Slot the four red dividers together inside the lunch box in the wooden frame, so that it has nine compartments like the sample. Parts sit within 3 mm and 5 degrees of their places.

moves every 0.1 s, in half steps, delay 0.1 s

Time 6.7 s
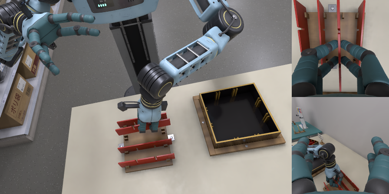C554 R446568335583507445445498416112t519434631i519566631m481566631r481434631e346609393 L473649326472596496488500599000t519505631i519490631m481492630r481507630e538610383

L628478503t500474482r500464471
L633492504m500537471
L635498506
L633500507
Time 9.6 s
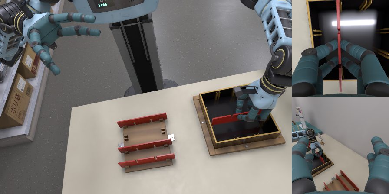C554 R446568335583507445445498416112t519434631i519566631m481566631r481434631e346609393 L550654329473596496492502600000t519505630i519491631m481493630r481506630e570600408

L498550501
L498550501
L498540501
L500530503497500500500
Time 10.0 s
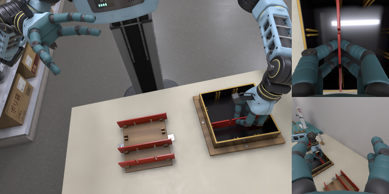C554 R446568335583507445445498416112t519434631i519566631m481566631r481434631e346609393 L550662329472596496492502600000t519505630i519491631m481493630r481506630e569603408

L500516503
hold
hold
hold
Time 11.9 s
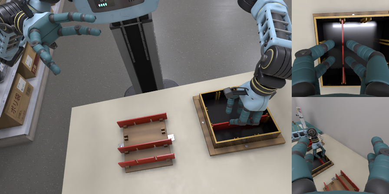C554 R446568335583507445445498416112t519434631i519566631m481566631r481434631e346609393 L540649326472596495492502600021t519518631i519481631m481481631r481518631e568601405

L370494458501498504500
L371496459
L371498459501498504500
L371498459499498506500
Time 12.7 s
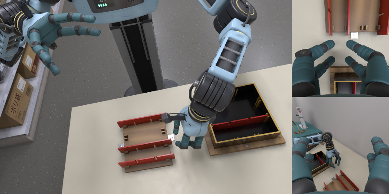C554 R446568335583507445445498416112t519434631i519566631m481566631r481434631e346609393 L498648311468595496490500599021t519518631i519481631m481481631r481518631e546604384

L372506458
L381516462
L398534468500498503500
L427548479
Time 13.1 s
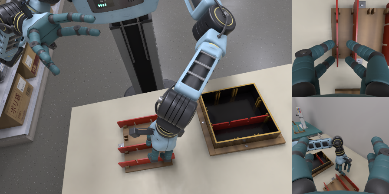C554 R446568335583507445445498416112t519434631i519566631m481566631r481434631e346609393 L475650302466594497489499599021t519518631i519482631m481481631r481518631e525601375

L460552488
L486550496
L500546500
L502536503
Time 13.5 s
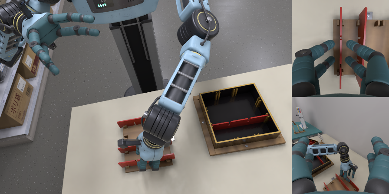C554 R446568335583507445445498416112t519434631i519566631m481566631r481434631e346609393 L470658301465594497489499599021t519518631i519482631m481481631r481518631e518602374

hold
L502508503
hold
hold
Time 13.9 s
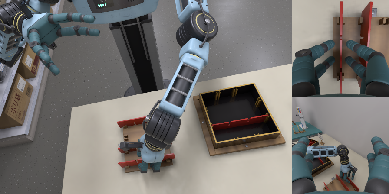C554 R446568335583507445445498416112t519434631i519566631m481566631r481434631e346609393 L470661301465594496489500599021t519518631i519482631m481481631r481518631e517603374

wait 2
L501502504498500501500t500496500i500505500m500504500r500496500
L502504506
L504506505
Lt500496500i500505500m500504500r500496500
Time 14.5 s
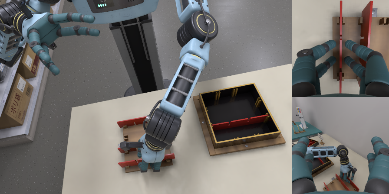C554 R446568335583507445445498416112t519434631i519566631m481566631r481434631e346609393 L470662301465593496489500599013t519515631i519486631m481485631r481515631e518604374

Lt500496500i500505500m500504500r500496500
Li500505500
Lt500496500i500505500m500504500r500496500
L501494504t500496500i500505500m500504500r500496500
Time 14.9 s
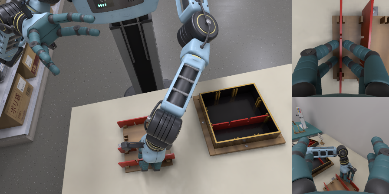C554 R446568335583507445445498416112t519434631i519566631m481566631r481434631e346609393 L470662301465593496489500599004t519511631i519491631m481488631r481511631e518604374

L501480504i500505500
L504462505t500501501i500500499m500504501r500496501
L508432507t500501500i500500499m500504500r500501500
L521412514t500499500i500502499m500501500r500499500e536488500
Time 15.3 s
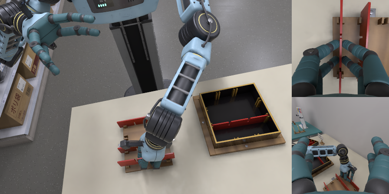C554 R446568335583507445445498416112t519434631i519566631m481566631r481434631e346609393 L470659301465594496488500599002t519510631i519491632m481491631r481509632e519603374

L552416530t500488495i500518492m500515492r500483492
L585436550501500502500t500478488i500532480m500529481r500468480
L612464564t500472482i500539469m500537470r500461469
L624484570
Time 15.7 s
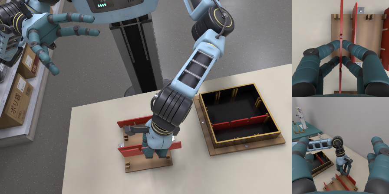C554 R446568335584507445445498416112t519434631i519566631m481566631r481434631e346609393 L481646307465593495488501599000t519508630i519494631m481493630r481507631e534604378

L628494572t500474483r500463470
L627500573
L627500573
L627500573
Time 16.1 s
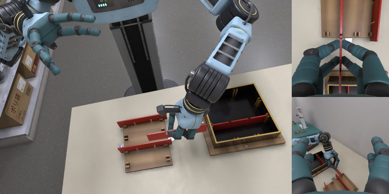C554 R446568335584507445445498416112t519434631i519566631m481566631r481434631e346609393 L499645317464593495488501599000t519507630i519494630m481494630r481507631e549606387

L627500573
L626500572
L626500572
L626500572
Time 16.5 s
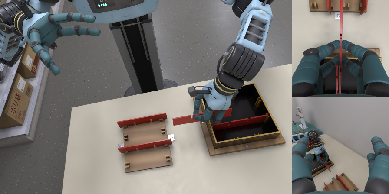C554 R446568335584507445445498416112t519434631i519566631m481566631r481434631e346609393 L522645330464593495488501599000t519507630i519494630m481494630r481507631e567603405

L624502570
L619506567
L596514554
L568518541
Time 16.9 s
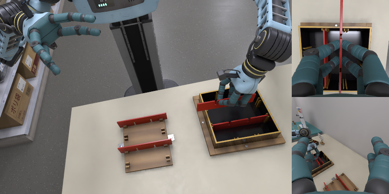C554 R446568335584507445445498416112t519434631i519566631m481566631r481434631e346609393 L541646341464593495488500599000t519507630i519494630m481494630r481507631e575597419

L536516523
L516508510502500499500
hold
hold
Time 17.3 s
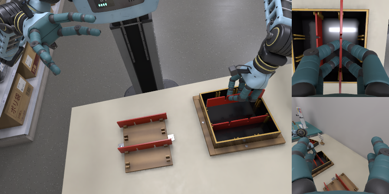C554 R446568335583507445445498416112t519434631i519566631m481566631r481434631e346609393 L546648344464593496488500599000t519507630i519494630m481494630r481507631e577595422

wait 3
L497498502t500475484i500538468m500536472r500464471
hold
hold
L497498502
hold
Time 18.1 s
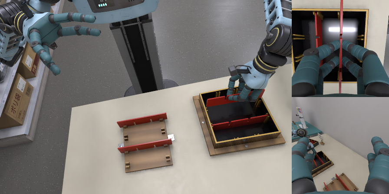C554 R446568335583507445445498416112t519434631i519566631m481566631r481434631e346609393 L546648344464593496488499599000t519507630i519494630m481494630r481507631e577595422

hold
L498508501502500499500
L498516501503498498500
L498522501
L498526501
